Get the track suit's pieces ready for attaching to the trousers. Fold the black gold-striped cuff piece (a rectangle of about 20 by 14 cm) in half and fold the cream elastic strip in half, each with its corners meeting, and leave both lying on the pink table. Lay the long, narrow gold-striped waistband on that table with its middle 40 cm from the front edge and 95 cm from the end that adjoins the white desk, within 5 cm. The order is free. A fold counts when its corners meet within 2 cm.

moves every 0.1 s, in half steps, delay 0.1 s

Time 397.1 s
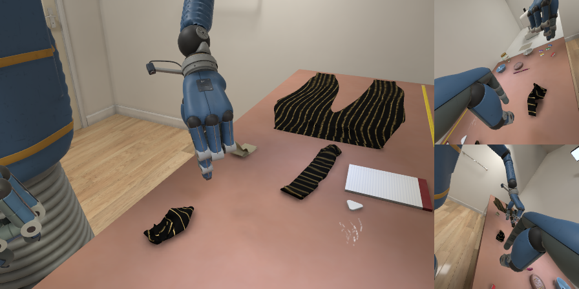C527 R421591344523594524567467567007t526552698i529598700m510570620r482565606e294498275 L494597413510599487479515597014t527453698i528397700m511430620r482435606e481473546

R577536592491496503500 L562500570493544507500e496398387
R566530580491496503500 L554500561497538506500e500426391
R553524566 L543498550501530504500
R532512544 L526498534
hold
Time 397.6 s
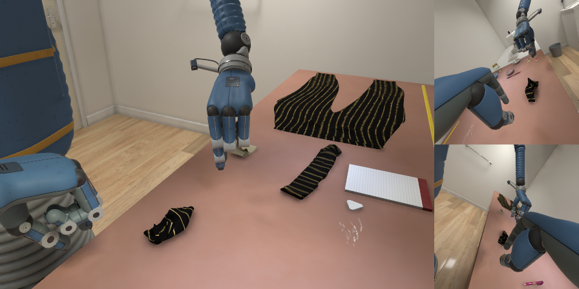C527 R435599360517596520566473570007t526552698i529598700m510570620r482565606e324492275 L504598425499597477508523597014t527453698i528397700m511430620r482435606e480458535

hold
hold
hold
hold
L499498501500500500500
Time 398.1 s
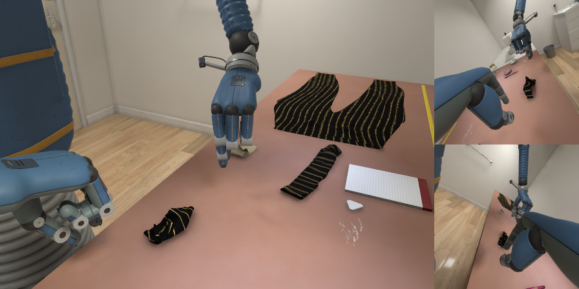C527 R438600364518597519566474570007t526552698i529598700m510570620r482565606e328490276 L506598428497598479513521597014t527453698i528397700m511430620r482435606e480455530

Le503496468
Le502488452
Le500480435
Le498476428
Le496476422
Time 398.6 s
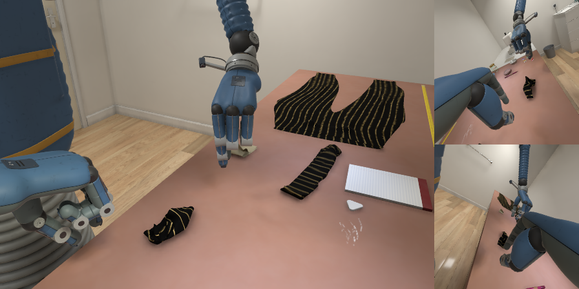C527 R438600364518596519566474570007t526552698i529598700m510570620r482565606e328490276 L506598428497598479513521597014t527453698i528397700m511430620r482435606e480453526

Le495478418
Le493478413
Le492480409
Le489480406
Le488486402
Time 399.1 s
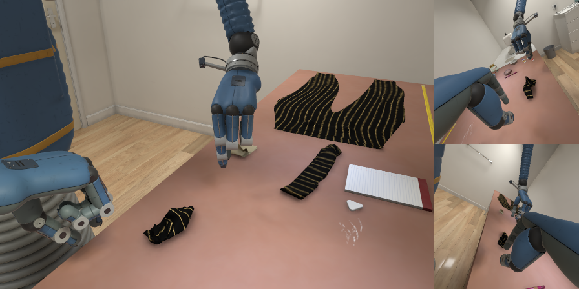C527 R438600364518596519566474570007t526552698i529598700m510570620r482565606e328490276 L506598428497598479513522597014t527453698i528397700m511430620r482435606e478448515

Le487488400
Le484492398
Le483496396
Le481500395
L494500500t499505500i499495500e481504400
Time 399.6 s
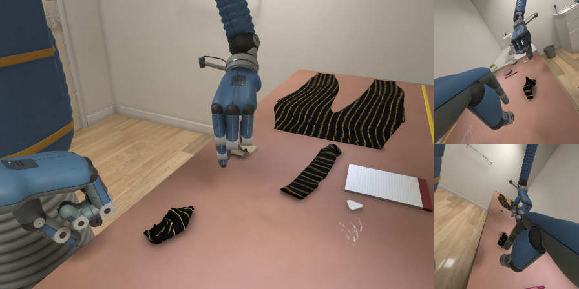C527 R438600364518596519566474570007t526552698i529598700m510570620r482565606e328490276 L506598428497598478513522597014t527453698i528397700m511430620r482435606e476444499

L482502492499496499500t500507500i499493500e486502432
L464506482496488498500t500506500
L436512466492476497500
L413516456487466495500
L396518449485462495500e518516549
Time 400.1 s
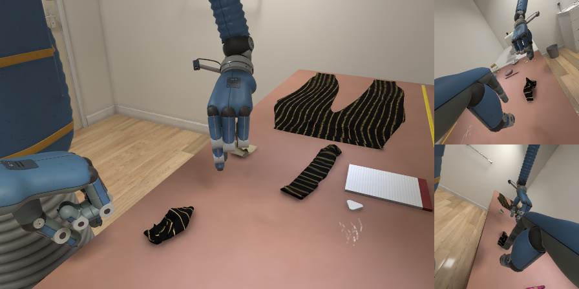C527 R438600364518596519566474570007t526552698i529598700m510570620r482565606e328490276 L502599426498597477508523597024t526460698i528391700m511430620r482435606e473443489

L389518448483460494500e520528530
L398516455482458495500e521540505
L412514461480456496500
L429514470479456495500
L439514475479456495500
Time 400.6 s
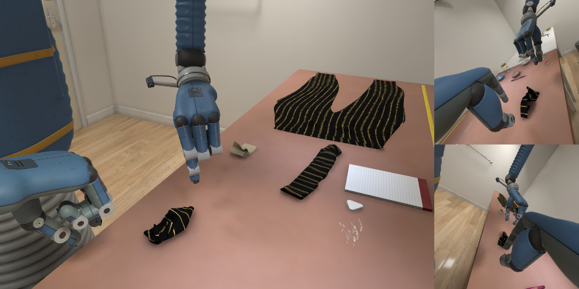C527 R438600364518596519566474570007t526552698i529598700m510570620r482565606e328490276 L486602416508595468486532594024t527460698i528390700m511430620r482435606e475446493

L444514478480454494500
L448512480480454494500
L453514478482454495500
L460516480482456495500
L468518480483464497500
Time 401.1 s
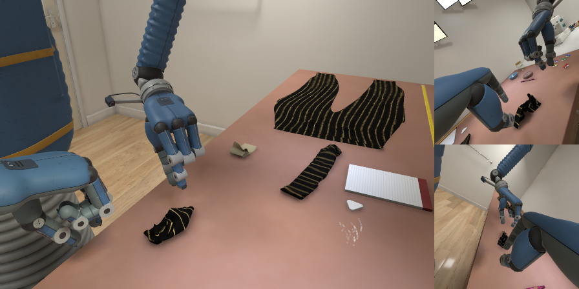C527 R438600364518596519566474570007t526552698i529598700m510570620r482565606e328490276 L476604410524589461458546579024t527460698i528390700m511430620r482435606e479460485

L477518484486470497500
L485520481489482497500
L491524478493490498500
L499528476
L505530476
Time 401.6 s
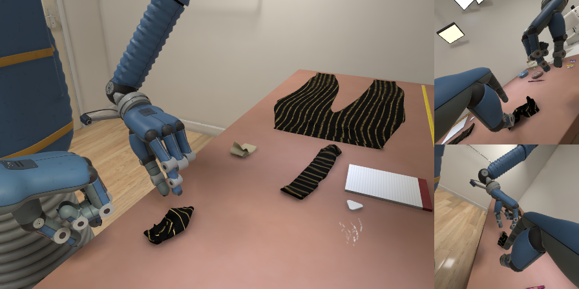C527 R438600364518596519566473570007t526552698i529598700m510570620r482565606e328490276 L472608407534585460445552565024t527460698i528390700m511430620r482435606e481477479

L509532478
L514532479
L513532482
L515528484
L509520489
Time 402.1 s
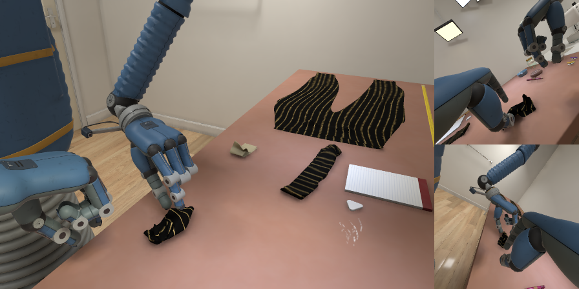C527 R438600364518596519566474570007t526552698i529598700m510570620r482565606e328490276 L474614402534585459445553565024t527460698i528390700m511430620r482435606e481483475

hold
hold
hold
L504498507
L507500513
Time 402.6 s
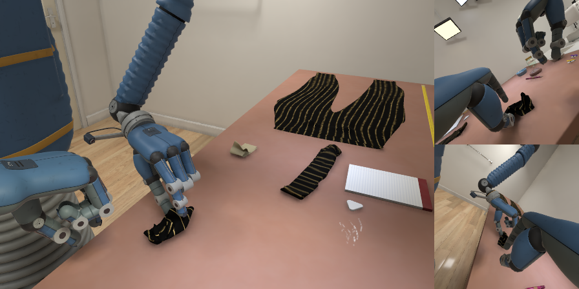C527 R438600364518596519566474570007t526552698i529598700m510570620r482565606e328490276 L475617400534585459445553565024t527460698i528390700m511430620r482435606e481485474

L509500519
L511500520
L508500517
hold
hold
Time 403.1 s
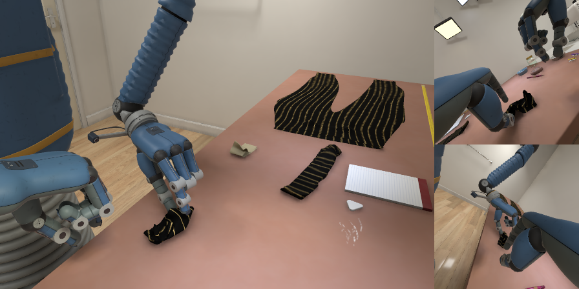C527 R438600364518596519566473570007t526552698i529598700m510570620r482565606e328490276 L477618403534585459445553565024t527460698i528390700m511430620r482435606e481485476

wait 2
Lt500495500i501506500
L500496503
Lt500495500i501506500
Lt500496500i500506500
Lt500496500i500506500
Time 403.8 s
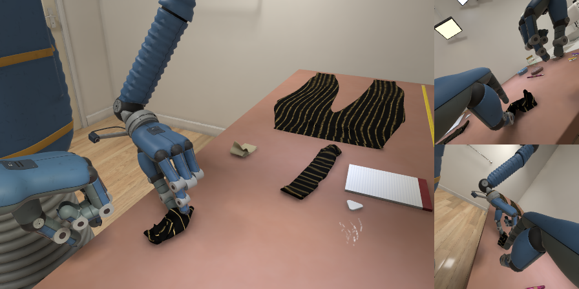C527 R438600364518596519566473570007t526552698i529598700m510570620r482565606e328490276 L477618403534585459445553565017t527455698i529396700m511430620r482435606e481485476

Lt499496500i500506500
Lt500496500i501506500
Lt500496500i501506500
Lt500496500i501506500
Lt500496500i501506500
